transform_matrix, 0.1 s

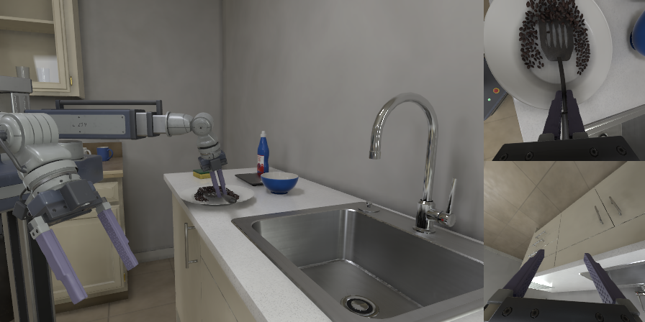R 606 -171 83, 57 0 -82, 0 100 0, 80. L 493 402 52, 10 30 -95, 72 64 28, 9. Camera 938 -457 308, -39 91 -15, 92 40 0
right matrix: -0.819 0.001 0.574 0.606 0.002 1.000 0.001 -0.171 -0.574 0.002 -0.819 0.083; gripper: 0.080
left matrix: -0.690 0.717 0.102 0.493 0.709 0.639 0.299 0.402 0.150 0.279 -0.949 0.052; gripper: 0.009

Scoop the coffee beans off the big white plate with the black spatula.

left matrix: -0.796 0.604 0.043 0.505 0.583 0.744 0.326 0.413 0.165 0.285 -0.944 0.052; gripper: 0.000
